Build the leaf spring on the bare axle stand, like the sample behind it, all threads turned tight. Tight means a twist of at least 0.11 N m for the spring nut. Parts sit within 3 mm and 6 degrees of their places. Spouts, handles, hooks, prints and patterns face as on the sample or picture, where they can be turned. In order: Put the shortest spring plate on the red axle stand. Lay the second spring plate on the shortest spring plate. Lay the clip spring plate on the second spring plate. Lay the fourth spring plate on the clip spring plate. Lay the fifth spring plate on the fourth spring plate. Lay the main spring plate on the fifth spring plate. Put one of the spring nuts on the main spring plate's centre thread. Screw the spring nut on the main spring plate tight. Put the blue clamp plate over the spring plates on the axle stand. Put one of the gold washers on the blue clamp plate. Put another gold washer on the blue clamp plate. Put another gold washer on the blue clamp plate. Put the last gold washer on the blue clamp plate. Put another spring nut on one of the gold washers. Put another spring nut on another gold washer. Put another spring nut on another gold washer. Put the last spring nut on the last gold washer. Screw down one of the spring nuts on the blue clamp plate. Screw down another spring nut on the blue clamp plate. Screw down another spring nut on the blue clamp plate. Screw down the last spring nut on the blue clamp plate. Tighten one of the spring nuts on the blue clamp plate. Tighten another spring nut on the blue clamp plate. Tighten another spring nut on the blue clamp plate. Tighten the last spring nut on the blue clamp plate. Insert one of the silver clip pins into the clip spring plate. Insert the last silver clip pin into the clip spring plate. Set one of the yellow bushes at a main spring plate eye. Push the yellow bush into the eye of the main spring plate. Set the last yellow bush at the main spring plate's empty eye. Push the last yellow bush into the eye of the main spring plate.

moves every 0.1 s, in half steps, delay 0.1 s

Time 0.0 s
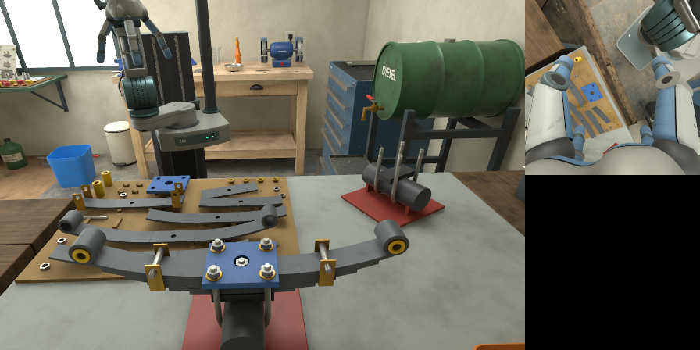C528 R406529499500600500593500538160t500407658i593500658m500593658r407500658e383502556

hold
R500494500
R500480500e500482500
R500464500e500464500
R500454500e500456500
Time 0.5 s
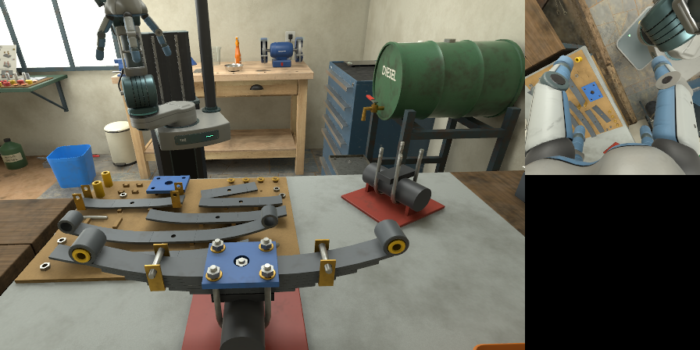C528 R406526499500600500593500538160t500407658i593500658m500593658r407500658e383501556

R500454500e502458499
R500460500e500458500
R500474500e496464505
hold
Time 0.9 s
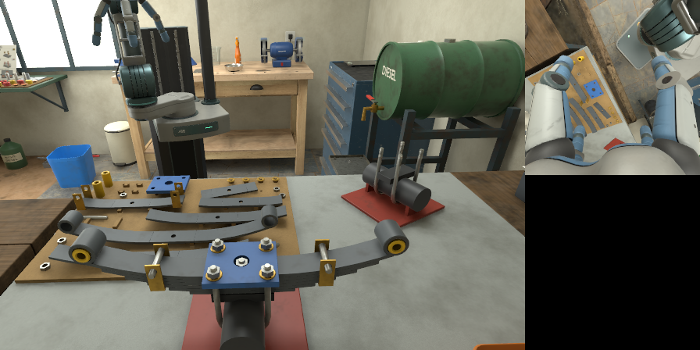C528 R406517499500600500593500538160t500407658i593500658m500593658r407500658e383492556

hold
hold
hold
hold
B499500502
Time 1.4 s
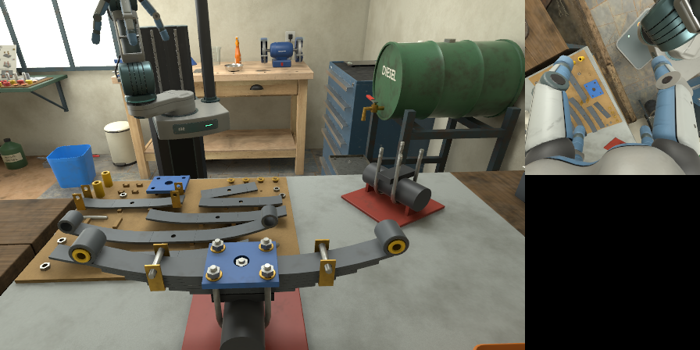C528 R406517499500600500593500538160t500407658i593500658m500593658r407500658e382489556

B496500512
B490500527
R501498502 B485499543
R502498503 B480499555
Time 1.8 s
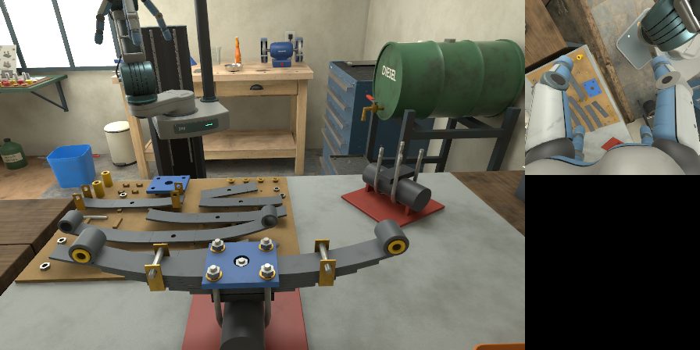C528 R409517501500600500591500541160t500407658i593500658m500593658r407500658e383489557

B477499562
B475498567
B474498570
B475498567
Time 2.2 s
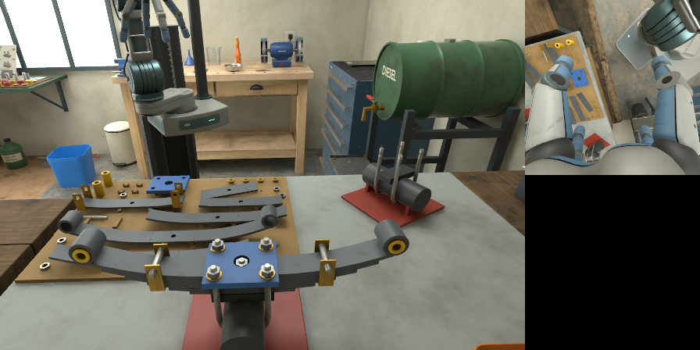C528 R422517513500600500582500557160t500407658i593500658m500593658r407500658e386489562

R500500500 B477499560
B480499551
B485499540
R499500498 B490500527
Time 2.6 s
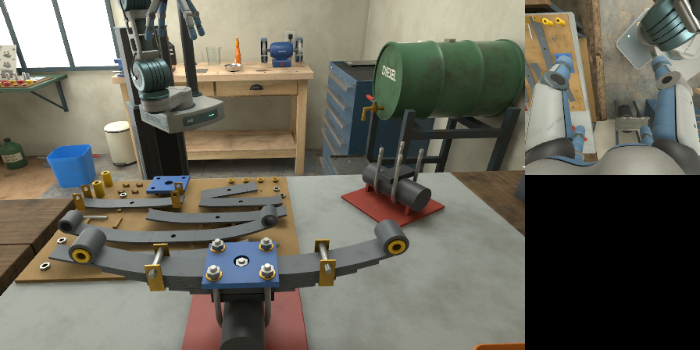C528 R433517527500600500570500572160t500407658i593500658m500593658r407500658e388489569

B496500512
B504500509
B514500521
B523501540
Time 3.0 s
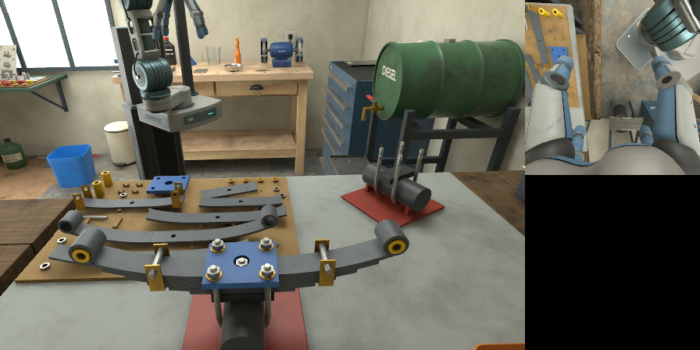C528 R436516530500600500566500575160t500407658i593500658m500593658r407500658e389489570

B530501555
B535502563
B538502567
R503500501 B537502566
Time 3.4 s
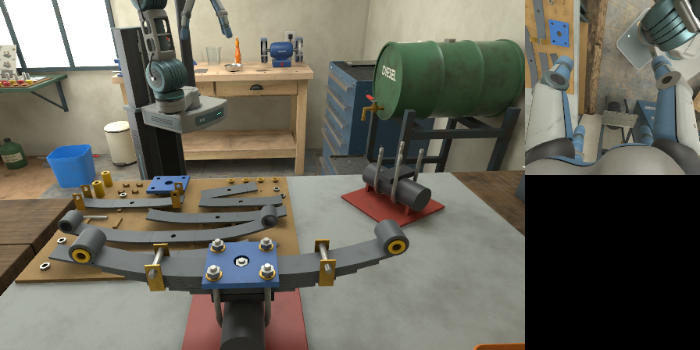C528 R458517530500600500554500584160t500407658i593500658m500593658r407500658e406489563

B534502559
B528501549
B520501534
B510500517
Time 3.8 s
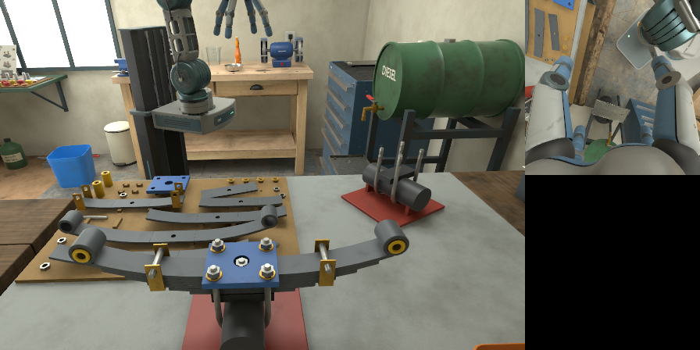C528 R485517535500600500537500593160t500407658i593500658m500593658r407500658e428489558

R494498499 B504500501
B503500489
B506500481
B509500473
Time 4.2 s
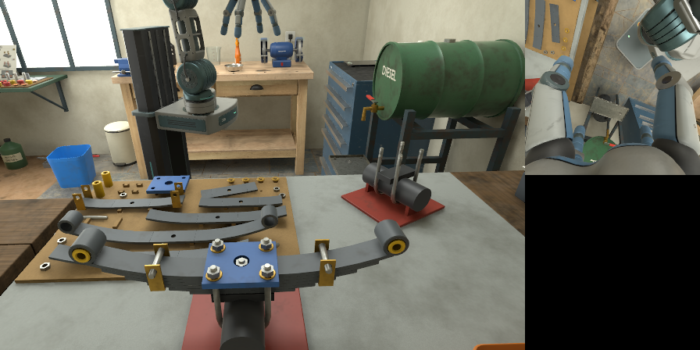C528 R489516536500600500535500594160t500407658i593500658m500593658r407500658e432489557

B512500466
B514500458
R499500498 B517499451
B520499444
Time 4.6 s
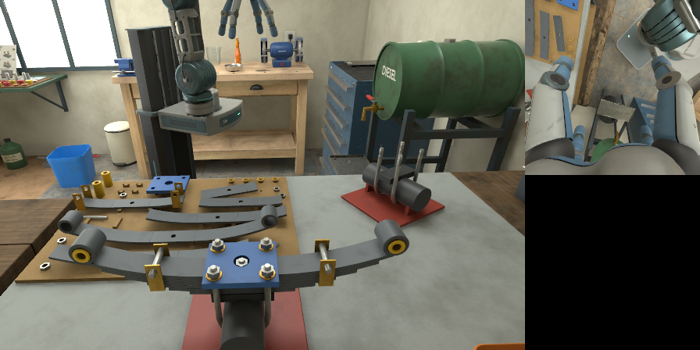C528 R487517527500600500545500590160t500407658i593500658m500593658r407500658e432489554

B522499439
B524499435
B525499429
B526498425
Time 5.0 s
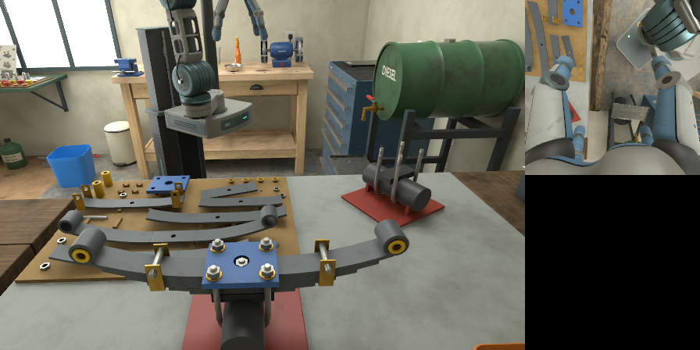C528 R481517511500600500560500580160t500407658i593500658m500593658r407500658e431489547

B528498421
B529498420
B529498419
B529498419
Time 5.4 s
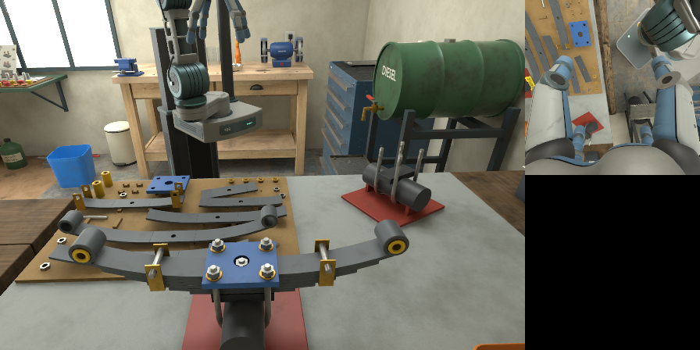C528 R469517493500600500577500563160t500407658i593500658m500593658r407500658e429489540

B528498420
B528498421
R498500501 B527498423
B526498427
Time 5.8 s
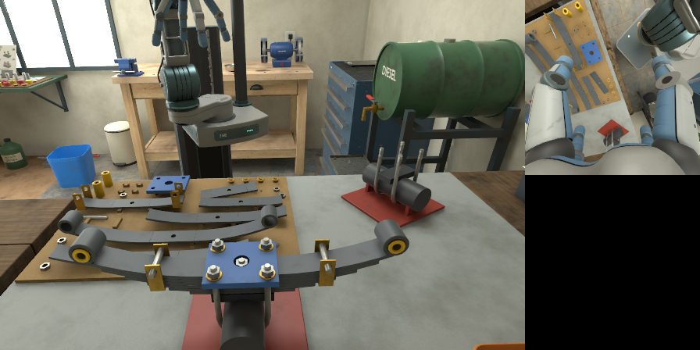C528 R452517477500600500591500542160t500407658i593500658m500593658r407500658e425489533

B525498431
B523498437
B521498443
B519499449
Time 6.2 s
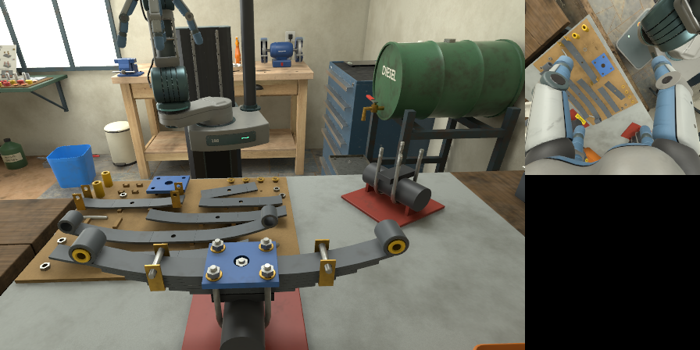C528 R434517468500600500598500522160t500407658i593500658m500593658r407500658e420489528

B516499456
R502500499 B513499463
B511499470
B508499478
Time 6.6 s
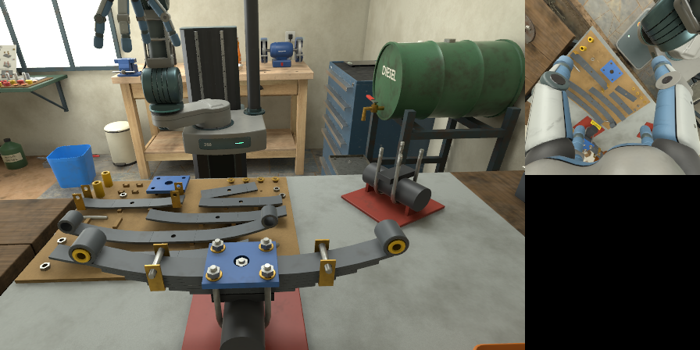C528 R422517464500600500600500508160t500407658i593500658m500593658r407500658e417489525

B505499487
R501500502 B502499495
hold
hold
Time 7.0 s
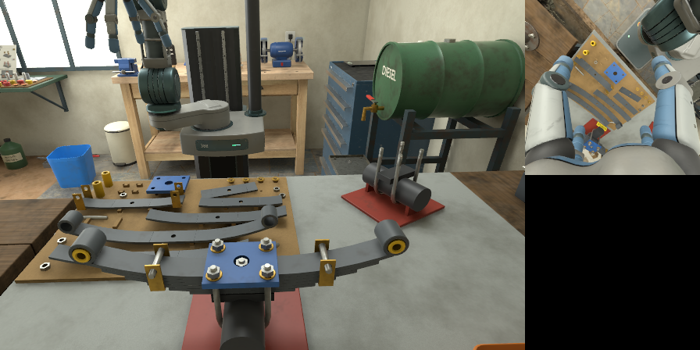C528 R418517462500600500600500503160t500407658i593500658m500593658r407500658e416489524

hold
B500500500
Ri505500498r495500498
Ri515500493r485500493
Ri525500485r475500485
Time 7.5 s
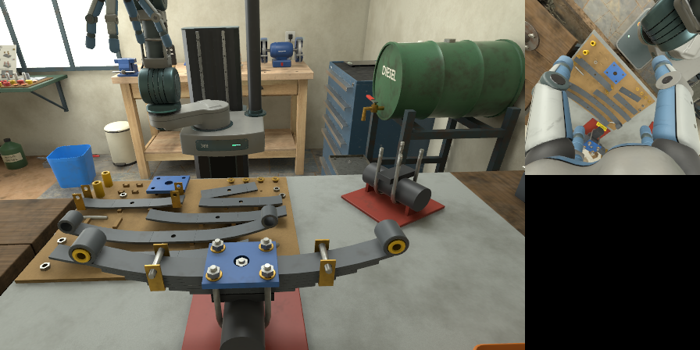C528 R418517462500600500600500503160t500407658i595500657m500593658r405500657e416489524

Ri521500487r479500487
Ri514500490r486500490
Ri511500491r489500491
hold
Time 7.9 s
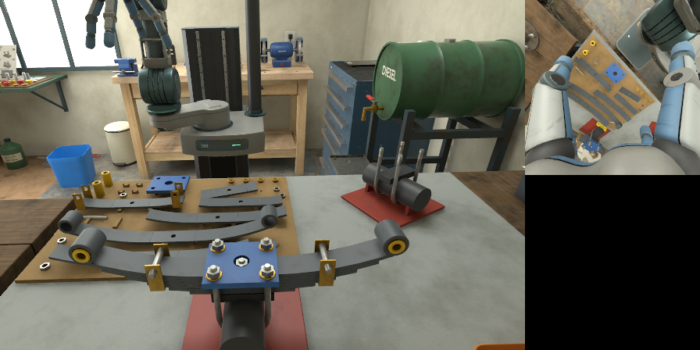C528 R418517462500600500600500503160t500407658i618500643m500593658r382500643e416489524

hold
R503506498500504500500t500506500m500494500
R511516495500508500500t500512500m500488500
R526536488500516500500t500512500
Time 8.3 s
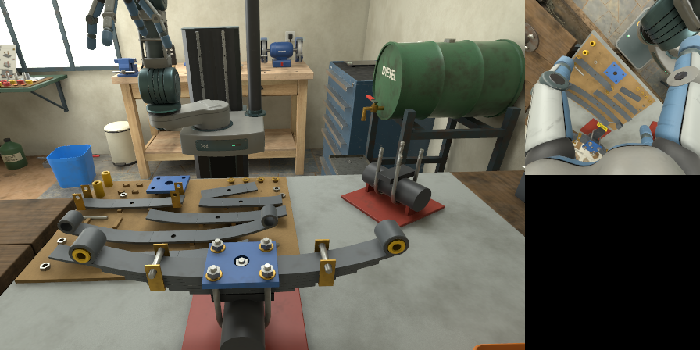C528 R419518462500600500600500501160t500410658i624500638m500590658r376500638e416489524

R537556481500524500500t500511499m500489499
R548572474500532500500t500511500m500489500
R555582471500538500500t500511500m500489500
R560588471499540498500t500512500m500488500
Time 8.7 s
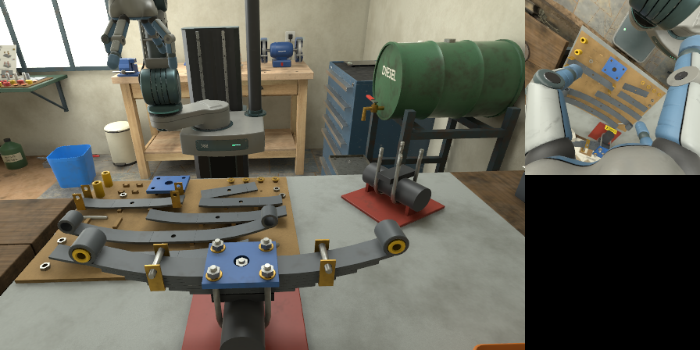C528 R427531458500600500598500481132t500425658i624500638m500576658r376500638e416490525

R560590471499540498500t500512500m500489500
R559588469499542498500t500512500m500489500
R559588469500542500500t500512500m500489500
R561590473500540500500t500512500m500489500
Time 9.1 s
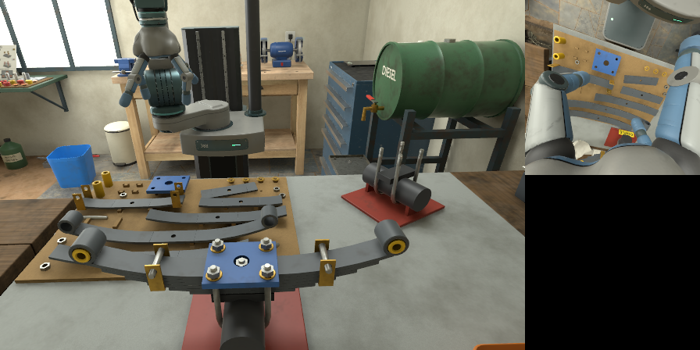C528 R441552450500600501586501449101t500442658i624500638m500562658r376500638e419490518

R562590474499540498500t500512500m500488500
R561590480497542499500t500512493m500488500
R561592484499542498500t500512483m500488494
R564592492499542498500t500512475m500488485
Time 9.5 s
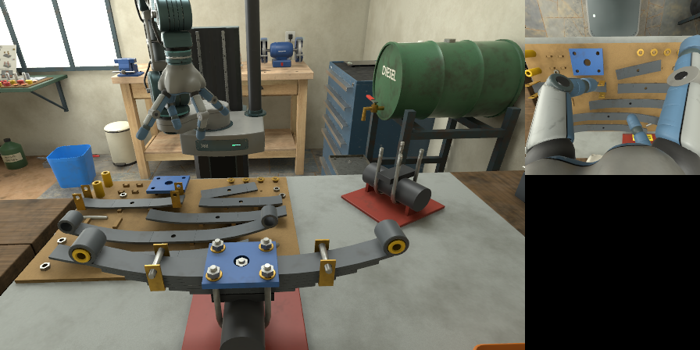C528 R453570446499600501569501428076t500455654i624500638m500550658r376500638e423489511

R564592499499544498500t500509479m500489479
R563590509499542498500t500504488m500489474e533502452
R560586516499540498500t500502494m500495488
R551574520499536498500t500501497m500496489
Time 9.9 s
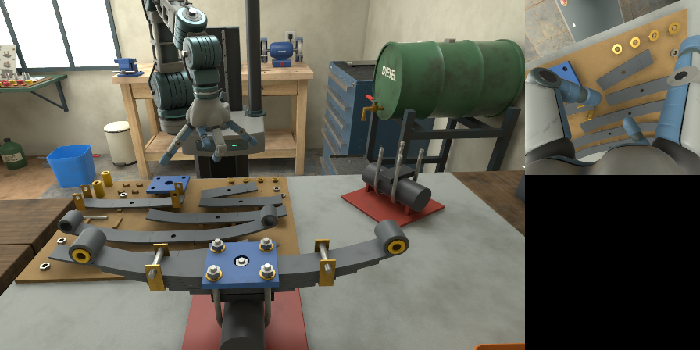C528 R466589447499600501543501410050t500466631i624500638m500536635r376500638e431489500

R542560521499528498500t500503497i499500501m500497500r501500501
R527538516499518498500t500501499i500500499m500498495r500500499
R513520509499510498500i500500499r500500499
R505508504i501500500m500500497r499500499
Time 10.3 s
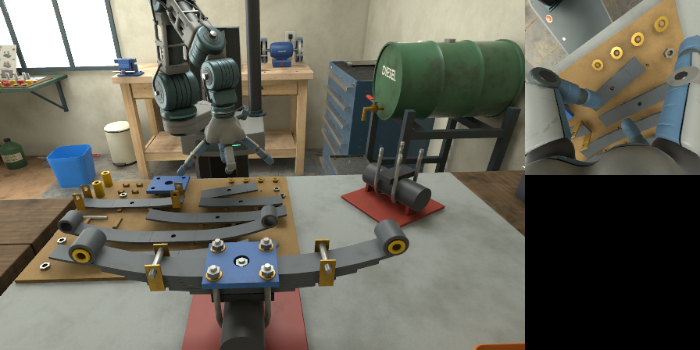C528 R474601450500600500525500403046t500468628i624500638m500532630r377500638e438490494

hold
Rr501500501
Rr500500501
hold
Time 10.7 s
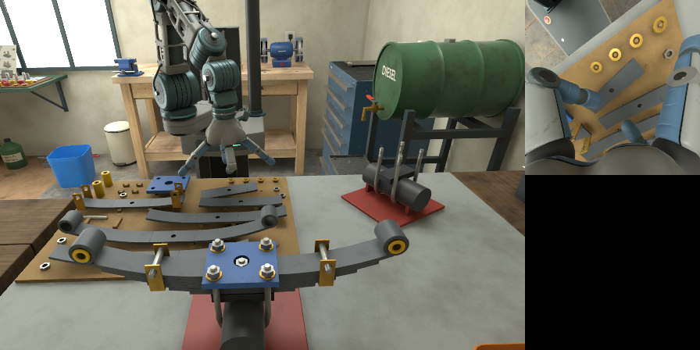C528 R474601451500600500525500403046t500468628i624500638m500533628r376500638e439490494

hold
R498518501
R495538503
R496550500
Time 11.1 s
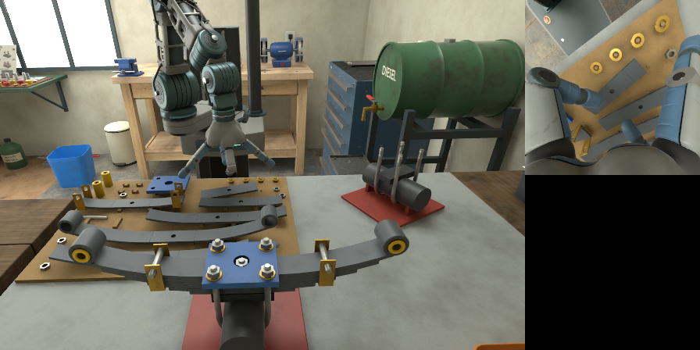C528 R474605451500600500525500403046t500468628i624500638m500533628r376500638e441490491

R497550499500502500500
R498550501e520516468
R500546500
R500536500
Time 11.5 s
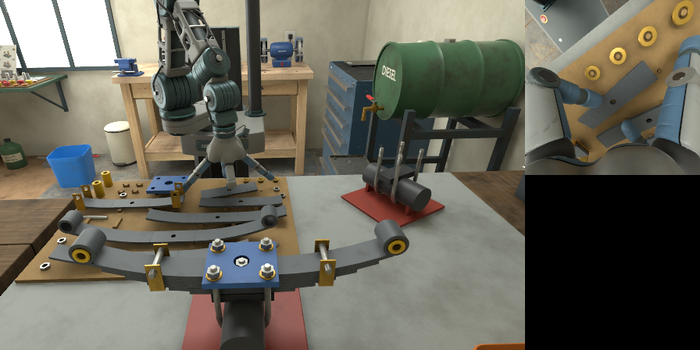C528 R474615451500600500524500403046t500468628i624500638m500533628r376500638e444492486

R502524499
R500518500
R498516501
R498512501
